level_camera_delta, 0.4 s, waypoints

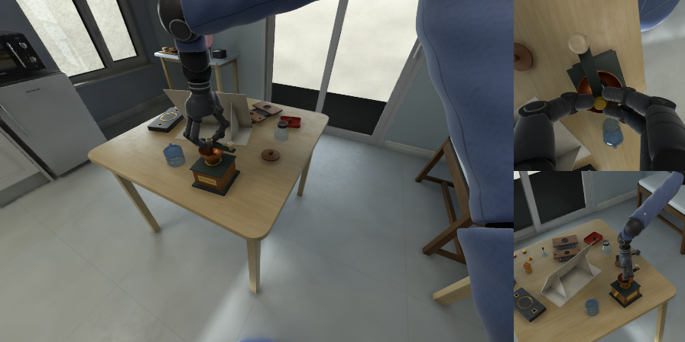R -160 377 555, -1 100 -1, -72 -1 -70, 11, tips 0 -19 158, 15 13 159, -15 17 161. Base. Camera 555, 0 68 74, 100 0 0

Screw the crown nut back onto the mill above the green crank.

R500500500501500500514t500492501i500511500m500509499 B500500500
